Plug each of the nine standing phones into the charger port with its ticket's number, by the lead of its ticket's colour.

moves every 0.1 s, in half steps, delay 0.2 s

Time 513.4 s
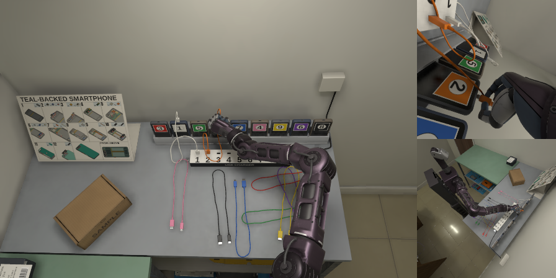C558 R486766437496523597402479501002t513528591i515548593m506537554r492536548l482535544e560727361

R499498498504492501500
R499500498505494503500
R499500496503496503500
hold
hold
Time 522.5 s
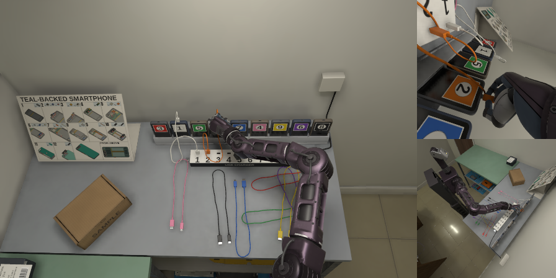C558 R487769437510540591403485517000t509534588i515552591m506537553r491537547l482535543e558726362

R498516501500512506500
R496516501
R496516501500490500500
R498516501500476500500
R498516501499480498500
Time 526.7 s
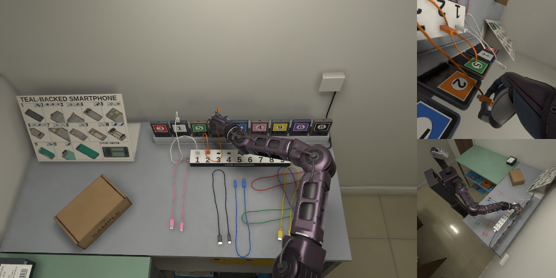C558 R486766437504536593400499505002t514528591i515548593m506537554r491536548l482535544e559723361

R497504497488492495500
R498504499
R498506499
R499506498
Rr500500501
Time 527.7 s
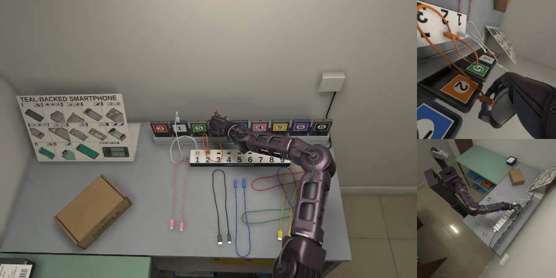C558 R486768437501541591400501500002t513528590i515548593m506537554r491536548l482535544e559722361

R500502500t505526481i506475478
R501504502501500502500t507531474i508472470l500500501
R502506501500500506500i508472471m500500499r500501500
R502508499500500508500i508472473r500501499l500500499
R501510498500500508500t510528475
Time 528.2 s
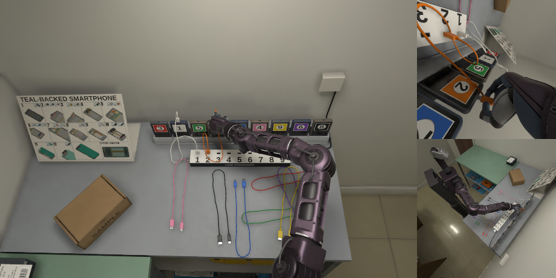C558 R486768437501542591400501500000t511530590i516548591m506537554r492535548l482535543e559723361

R501506498t510524482i507472477
Rt512525479i508470473
hold
R500504500500500500500
hold
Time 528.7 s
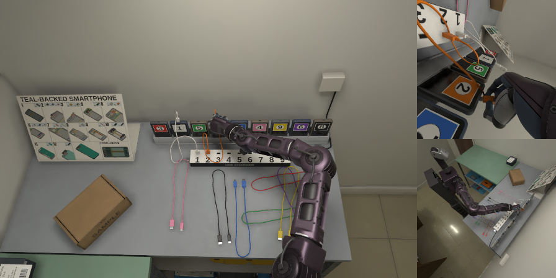C558 R486769437498541591400496500000t508534587i515549591m506537553r492536548l482535543e559724361

hold
hold
R499500498t511524482i507471475m500501499
R499496498t510521485i506473479r500500499l500501500
R499490498t510517490i505476484
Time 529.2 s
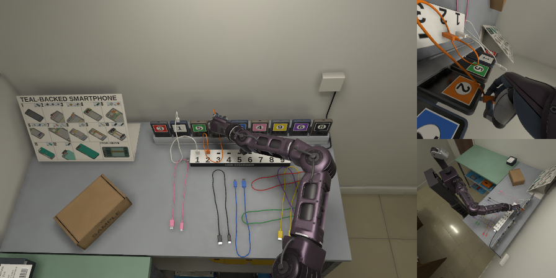C558 R486769437498541591400495500000t508534587i516550591m506537553r492536548l482535543e559724361

R499486498t510513493i504480487
Rt509510496i503484490m500500499r500501499l500500499
Rt509506499i502488494m500501498r500501498l500501499
Rt507504500i501492496m500500499l500500499
Rt506505499r499500500
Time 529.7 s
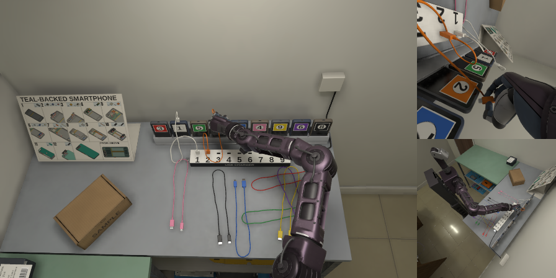C558 R486767437498541591400496500000t508532588i516548593m506538552r492537547l481536542e560723361

Rm500499502l500499501
Ri502492496r500499501
Rr500499502l501499502
Rt502506497i501493496m500500501
R499496498m500500501
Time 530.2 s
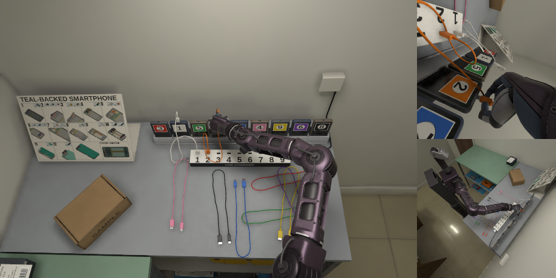C558 R486767437498541591400496500002t513528591i515548593m506538552r491537546l481535542e560723361

R499494498499500502500t502506498
R499494496495500504500m500500501
R497496497495500504500l500500501
R497498497494502502500
R498498499494502502500
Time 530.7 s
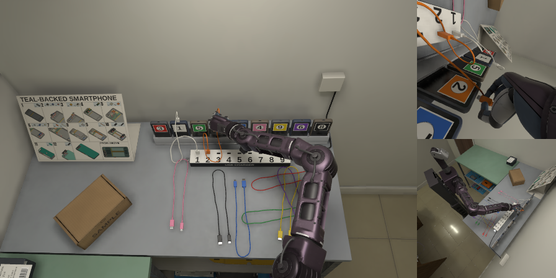C558 R486767437498543590400494500003t514528591i515548593m506538553r491536548l482535543e560722361

R499498498
hold
hold
hold
R499500498500498494500
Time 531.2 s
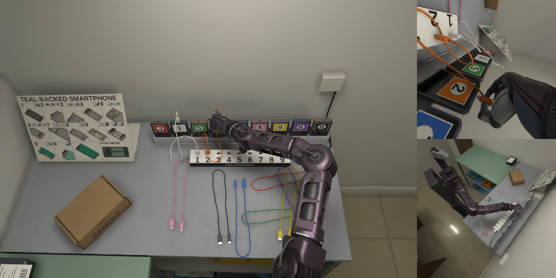C558 R486767437498546589400493501003t514528591i515548593m506538554r491536548l481535544e560722361

R498500499498498488500
R498502499499498490500
R499504498
R499506498
R499506498
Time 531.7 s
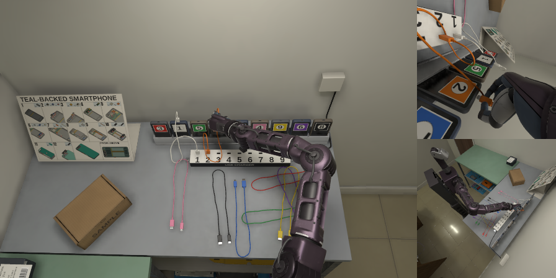C558 R486767437500546589400499500003t514528591i515548593m506538554r491536548l481535544e559721361

Rr500500501
R499504498t502508497i502492496r501500500l501500500
Rt502509496i502491495r500500499l501500499
Rt502510496i502490495m500500499
Rt502510496i501489494
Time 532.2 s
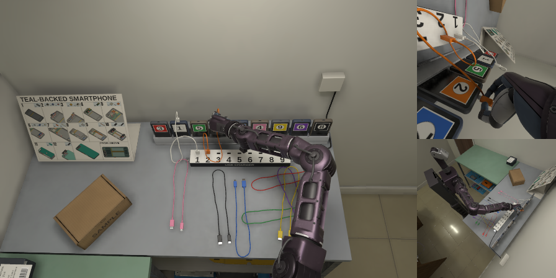C558 R486768437499546589400498500002t513528591i516548593m506538554r492536548l482535544e559721361

Rt502511495i501488493l500501499
hold
Rt503513494i502487492
Rt504518490i498483488l500500501
Rt505520488i499481486
